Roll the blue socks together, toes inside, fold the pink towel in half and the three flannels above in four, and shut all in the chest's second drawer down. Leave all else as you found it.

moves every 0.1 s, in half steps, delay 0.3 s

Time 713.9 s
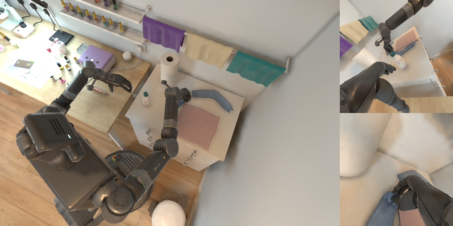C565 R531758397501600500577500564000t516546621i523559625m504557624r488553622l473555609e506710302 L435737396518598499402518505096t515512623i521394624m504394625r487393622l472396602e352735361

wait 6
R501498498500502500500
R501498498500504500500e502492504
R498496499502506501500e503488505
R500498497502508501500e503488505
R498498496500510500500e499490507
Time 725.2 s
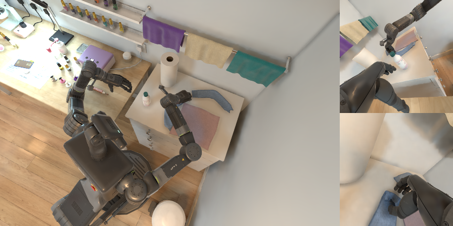C565 R532758398511597521580479556045t515517625i521577625m504577625r487577622l472579609e538731301 L435737396518598499402518505096t515512623i521394624m504394625r487393622l472396602e359756392

R535498523
R534498522502500501500
R536498522504500501500
R536496522504498501500
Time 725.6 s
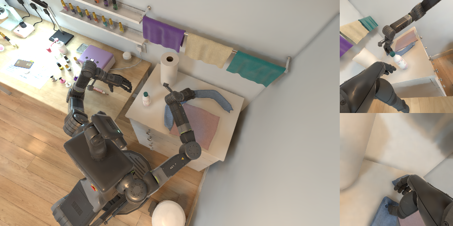C565 R539759402511597520580479556045t515517625i521577625m504577625r487577622l472579609e537730302 L435737396518598499402518505096t515512623i521394624m504394625r487393622l472396602e359756392

R534498522504498501500
R529498518503500503500t500504500i500497500m500498500r500497500l500498500
R522498510503504503500t500506500i500495500m500495500r500495500l500496500
R516494503502506504500i500495500l500496500
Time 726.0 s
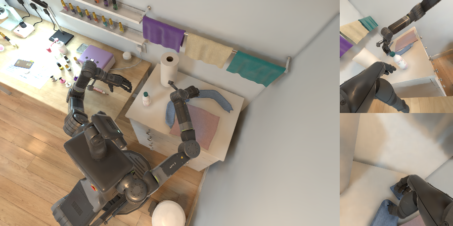C565 R545759407509597522580479557045t515517625i521577625m504577625r487577622l472579609e536729304 L435737396518598499402518505096t515512623i521394624m504394625r487393622l472396602e359756392

R510492498501510506500t500503499i500498500m500499500r500494500l500494500
R508490496499512507500t500508498i500496499m500499500r500494500l500494500
R505490497501512508500t499500500i500499500r501500500l500499500
R507490498501514508500r500503500l500502500
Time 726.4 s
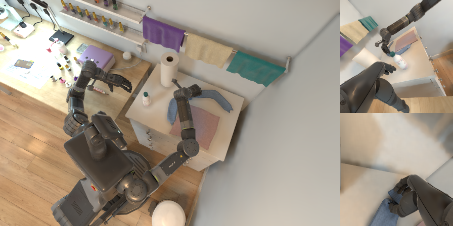C565 R550758410508597523582481554035t515522625i521572625m504572625r487572622l472575609e535729306 L435737396518598499402518505096t515512623i521394624m504394625r487393622l472396602e359756392

R505490497499514507500t500496501r500503500
R505488497499514507500
R505490497501512506500
R507492498501512506500
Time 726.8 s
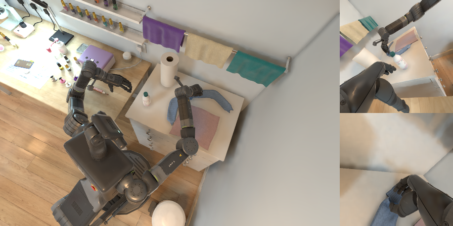C565 R551757410504597522587486547033t515523624i521571625m504572625r487571622l472573609e533727308 L435737396518598499402518505096t515512623i521394624m504394625r487393622l472396602e359756392

R507496498501514506500
R504496498501516506500
R504498498500516503500e487488516
R504498498500514503500
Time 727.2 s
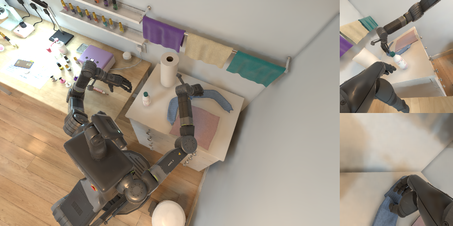C565 R552756409502598522592489539034t515522624i521571625m504572625r487572622l472574609e532726310 L435737396518598499402518505096t515512623i521394624m504394625r487393622l472396602e359756392

R506498499500514503500
R504498501500514503500
R504498501500516503500
R503500500500514503500
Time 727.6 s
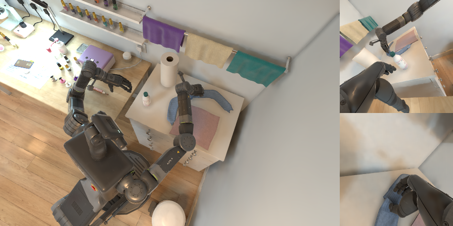C565 R553756410502598522595492529034t515522624i521571625m504572625r487572622l472574609e530724312 L435737396518598499402518505096t515512623i521394624m504394625r487393622l472396602e359756392

R503500500500512503500
R504500498500510503500
R503498500502508501500
R501498498500506500500e490490510
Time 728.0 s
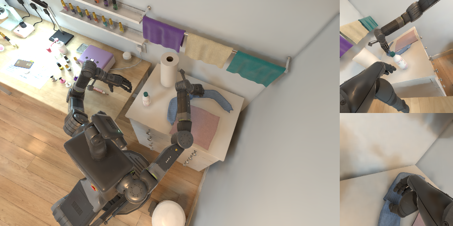C565 R553756410502598522598494520034t515522624i521571625m504572625r487572622l472574609e526723315 L435737396518598499402518505096t515512623i521394624m504394625r487393622l472396602e359756392

R501498498500504500500e492490507
hold
R500498497
hold
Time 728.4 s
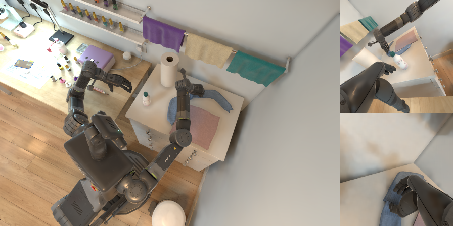C565 R554757411502598521599495515034t515522624i521571625m504572625r487572622l472574609e524722317 L435737396518598499402518505096t515512623i521394624m504394625r487393622l472396602e359756392

hold
R498498496500498500500t500496500i500504500m500504500r500504500l500504500
R495500493500494500500
R492502494499490502500
R491504492497486503500
R489502491497484503500
R489504491499484502500
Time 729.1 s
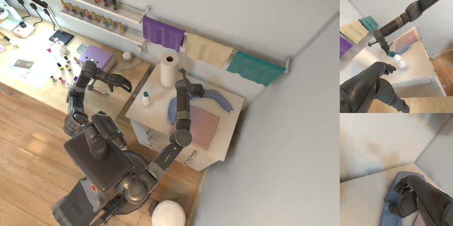C565 R554757411502598521599495516040t515520624i521574625m504575625r487575622l472577609e525722317 L435737396518598499402518505096t515512623i521394624m504394625r487393622l472396602e359756392

R491502492499488502500
R492502494499490502500
hold
hold
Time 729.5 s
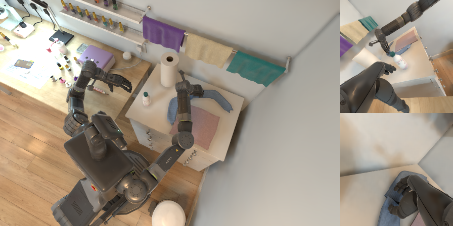C565 R552758410498598520597497525042t515519624i521575625m504576625r487576622l472577609e528723314 L435737396518598499402518505096t515512623i521394624m504394625r487393622l472396602e359756392

hold
R500498497
R500502497
R500506497
R501508498
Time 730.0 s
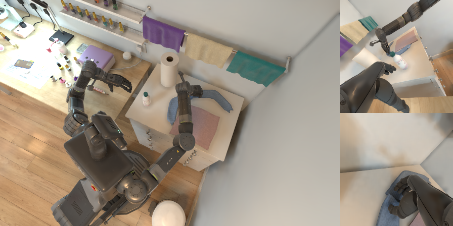C565 R551758409497598519595498530042t515519624i521575625m504576625r487576622l472577609e529724313 L435737396518598499402518505096t515512623i521394624m504394625r487393622l472396602e359756392

R501508498
R500510497
R498510496
R500510497
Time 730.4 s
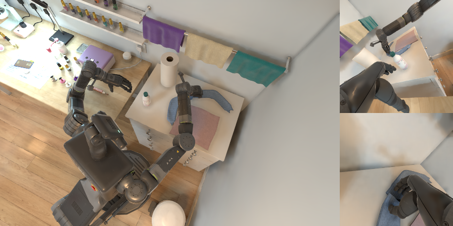C565 R551760409497598519595497530042t515519624i521575625m504576625r487576622l472577609e529725313 L435737396518598499402518505096t515512623i521394624m504394625r487393622l472396602e359756392

R500510497
R500498497500500500500
Rm500500501
hold
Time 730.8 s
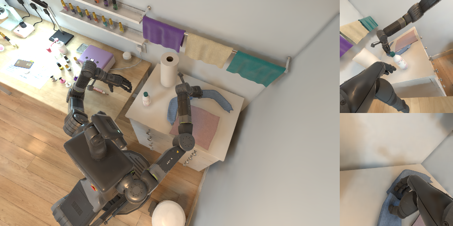C565 R551761409497598520595497530042t515518624i521575625m504575625r487575622l472577609e529726313 L435737396518598499402518505096t515512623i521394624m504394625r487393622l472396602e359756392

hold
hold
hold
hold
R500500497
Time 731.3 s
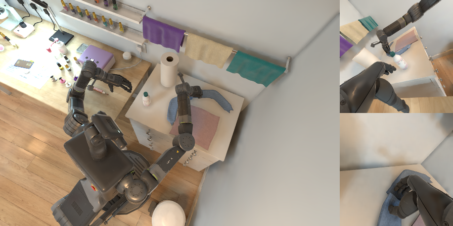C565 R551761409497598519595497530042t515518624i521575625m504575625r487576622l472577609e529726313 L435737396518598499402518505096t515512623i521394624m504394625r487393622l472396602e359756392

R500502497
hold
R500502497499500502500t500501500i500499500m500499500r500499500l500499500
R500504497t500503500i500498500r500494500l500494500
Rt500501500i500499500r500497500l500498500
Rt500503500i500498500r500496500l500497500
Rt500509499i500495499m500498500r500497500l500497500
Rt500503500i500497500m500497500r500498500l500498500
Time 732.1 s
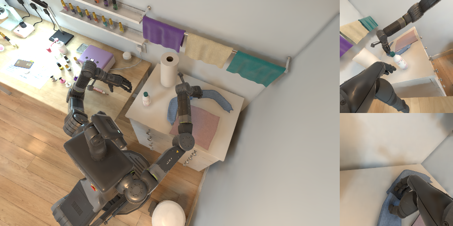C565 R551761409497598519595497530040t515520624i521574625m504575625r487572622l472574609e528726313 L435737396518598499402518505096t515512623i521394624m504394625r487393622l472396602e359756392

Rt500502500i500498500m500496500
Rt500502500m500500501r500498500l501498500
Rt500511498i500495499m500499500r500497500l501497500
Rt500502500i500497500m500498500
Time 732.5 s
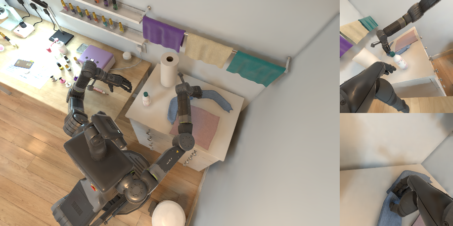C565 R551761409497598519595497530031t515525624i521570625m504572625r487570622l472572609e528726313 L435737396518598499402518505096t515512623i521394624m504394625r487393622l472396602e359756392

Rm500496501l500499500
hold
R498504499t500499500m500501500r500499500l500499500
Rt500508498i500496499m499500500r500496500l500497500
Rt500501500i500498500m500497500r500499500l500499500
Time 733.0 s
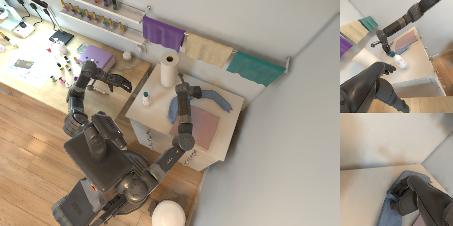C565 R551761409497598519595497530024t515529624i521567625m504569625r488567621l473569609e528726313 L435737396518598499402518505096t515512623i521394624m504394625r487393622l472396602e359756392

Rt500501501i500497500m500497501r500498500l500498500
Rm500497501
Rt500501500i500499500m500501501r500496500l500496500
Rt500499500i500501500m500501501r500498500l500498500
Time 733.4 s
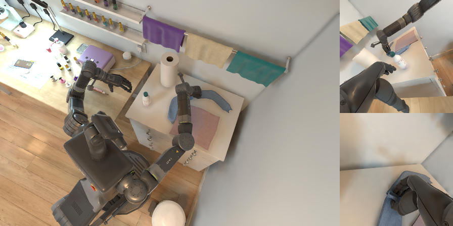C565 R551761409497598519595497530019t515532623i521564625m504567624r488565621l473567609e528726313 L435737396518598499402518505096t515512623i521394624m504394625r487393622l472396602e359756392

Rt500504500i500496500m500497501r500496500l500494500
Ri500496500r500496500l500494500
Ri500496500m500496500r500496500l500494500
Rt499504500i500496500m500496501r500496500l500494500
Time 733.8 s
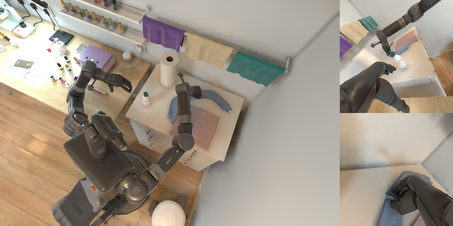C565 R551761409497598519595497530018t515531624i521563625m504565624r488562621l472564609e528726313 L435737396518598499402518505096t515512623i521394624m504394625r487393622l472396602e359756392

Rt499504500i500496500r500496500l500494500
Rt500504500i500496500m500497501r500496501l500494500
Rt500505500i500496500m500496501r500496500l500495499
Rt500505500i500495500r500495500
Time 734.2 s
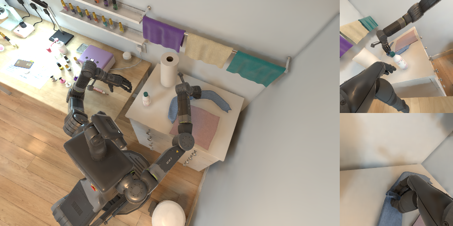C565 R551761409497598519595497530009t515535624i521559625m504559624r488557621l472556610e528726313 L435737396518598499402518505096t515512623i521394624m504394625r487393622l472396602e359756392

Rt500506500i500495500m500496501r500495500
Rt500508499i500493499m500496500r500496500
R498504496t500504499i500492498m500501500r500497500
Rt501515495i499491497m500497499
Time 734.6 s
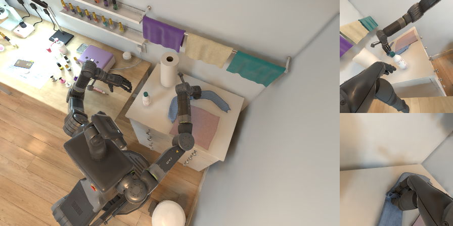C565 R551761409497598519595497530001t515538625i521555626m504554625r488552621l472550609e528726313 L435737396518598499402518505096t515512623i521394624m504394625r487393622l472396602e359756392

Rt502527489i498486494m500494497
Rt503536483i498481491m500491496
hold
hold
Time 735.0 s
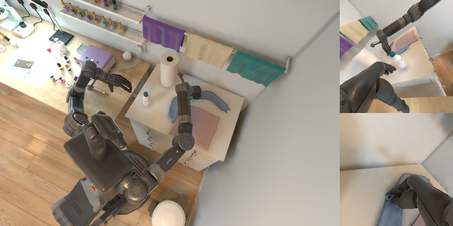C565 R551761409497598519595497530000t515538626i522553626m504553625r488547622l472549609e528726313 L435737396518598499402518505096t515512623i521394624m504394625r487393622l472396602e359756392

hold
R501502496500500500500
R501496496
R499490494
R498482493500500497500
R498472493500498497500
R498466493500498497500
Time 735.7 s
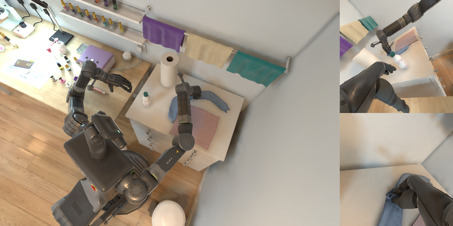C565 R551761409497598519595497530000t514540625i520553626m503553625r488547621l472549609e528726313 L435737396518598499402518505096t515512623i521394624m504394625r487393622l472396602e359756392

R498466493500498497500
R497468495500498497500
R497468495498498496500
R498468493
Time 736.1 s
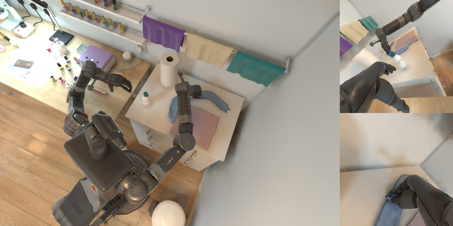C565 R550757408498598518595496531000t514540625i520553626m503553625r488547622l472549609e529724313 L435737396518598499402518505096t515512623i521394624m504394625r487393622l472396602e359756392

R496470492500498497500
R498474493
R499482494498498499500
R500486497
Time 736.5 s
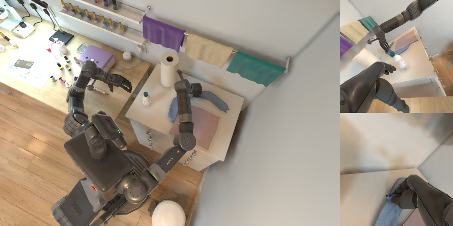C565 R550751408500598517595494532000t514540625i520553626m503553625r488547622l472549609e530721313 L435737396518598499402518505096t515512623i521394624m504394625r487393622l472396602e359756392

hold
hold
hold
hold
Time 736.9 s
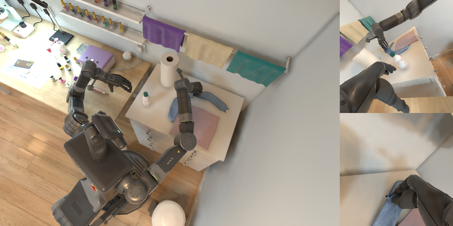C565 R550747407501599517594493533000t514540625i520553626m503553625r488547622l472549609e530719313 L435737396518598499402518505096t515512623i521394624m504394625r487393622l472396602e359756392

R498490496501498496500
R497482495501498493500
R495472493500496490500
R491466492500494490500
R488456490501492486500
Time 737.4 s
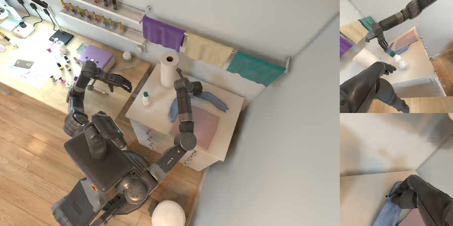C565 R549746407503599517594492534000t514540625i520553626m503553625r488547622l472549609e530719313 L435737396518598499402518505096t515512623i521394624m504394625r487393622l472396602e359756392

R486450489501492483500e508474493
R484446487501490480500
R482448488501490480500
R480450486501492480500
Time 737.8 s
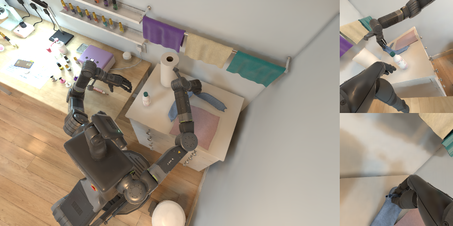C565 R548739406510598518591484537000t514540625i520554626m503553625r488547622l472549609e531717312 L435737396518598499402518505096t515512623i521394624m504394625r487393622l472396602e359756392

R479452485501492480500
R477454484502494478500
R475456483504494480500
R477460484504494483500
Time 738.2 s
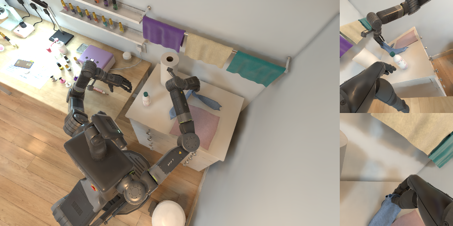C565 R545729404522596519586471543000t514540625i520554626m503553625r488547622l472549609e533712310 L435737396518598499402518505096t515512623i521394624m504394625r487393622l472396602e359756392

R480468484501494486500
R484474487499496489500
R488482490501498493500
R494490495501498496500
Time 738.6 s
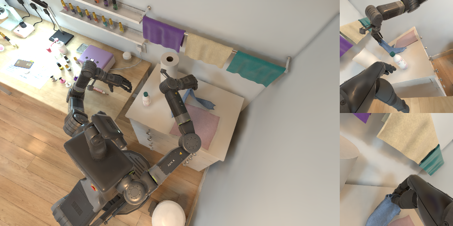C565 R541721401534591523579460545000t514540625i520554626m503553625r488547622l472549609e534709308 L435737396518598499402518505096t515512623i521394624m504394625r487393622l472396602e359756392

hold
hold
hold
hold
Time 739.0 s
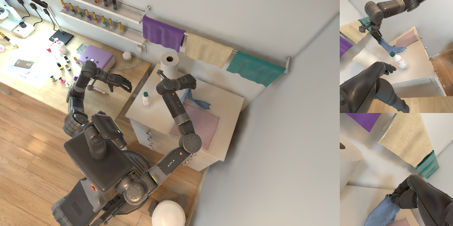C565 R539719400538590523576456547000t514540625i520554626m503553625r488547622l472549609e534708308 L435737396518598499402518505096t515512623i521394624m504394625r487393622l472396602e359756392

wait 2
R498496496
R498490496 L500500497
R498482496e491506505 Le499500489
R498476496e486508504 Le497496482
R498474496e482504503 Le495492478
R499472494501500498500e483496502 Le495494475
R500466497e480490502 L501500498e495492471
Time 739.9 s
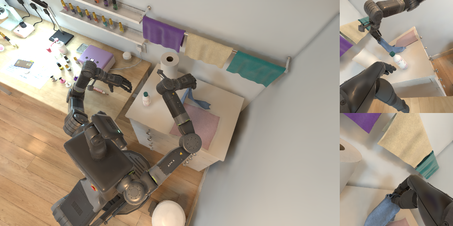C565 R539717400538590523576456547000t514540625i520554626m503553625r488547622l472549609e534708308 L435737396518598499402518505096t515512623i521394624m504394625r487393622l472396602e359756391

R500462497e477482500 Le494488467
R500458497e474476500 Le491486464
R500456497e476474498 Le490482461
R500454497e473470499 Le490480461
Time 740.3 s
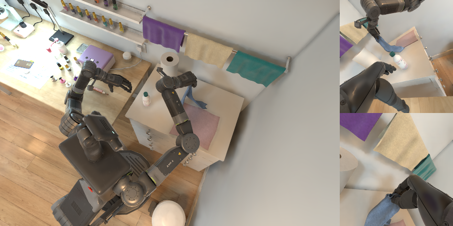C565 R538711400538589524576455547000t514540625i520554626m503553625r488547622l472549609e531707308 L435737396518598499402518505096t515512623i521394624m504394625r487393622l472396602e358754387

R501452498e473468499 Le490478461
R503454497e474466500 Le490478461
R500452497e474464500 Le492476462
R500452497e474464500 Le491474464
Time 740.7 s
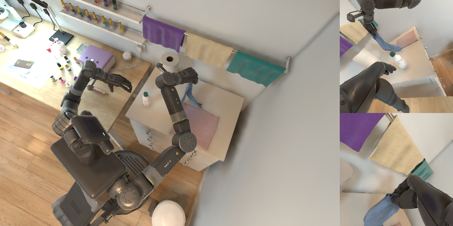C565 R538703400538589524576455547000t514540625i520554626m503553625r488547622l472549609e526702307 L435737396518598499402518505096t515512623i521394624m504394625r487393622l472396602e356751379

R500452497e474464500 Le489472466
R503454497e476466501 L500498497e491472467
R503456497e476466501 Le492472468
R501460498e476468501 Le492470468
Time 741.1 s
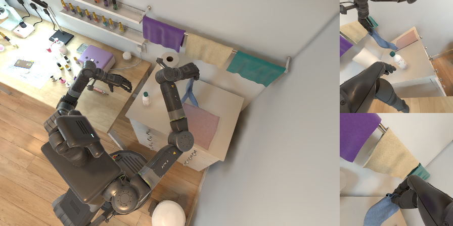C565 R538694400538589524576455547000t514540625i520554626m503553625r488547622l472549609e521695307 L435737396518598499402518505096t515512623i521394624m504394625r487393622l472396602e354746372

R500462497e479470501 L500496497e494472472
R500468497e480476502 Le495476478
R500472497e482482503 Le497480482
R501476498500500500500e482486506 Le496482486
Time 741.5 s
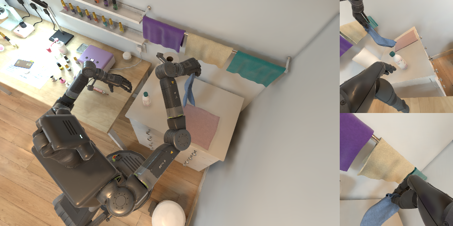C565 R538685400538589524576455547000t514540625i520554626m503553625r488547622l472549609e517688307 L435737396518598499402518505096t515512623i521394624m504394625r487393622l472396602e353740366

R503480497e484490507
R501486496e485500506 L500496497
Re488504506
R500496497
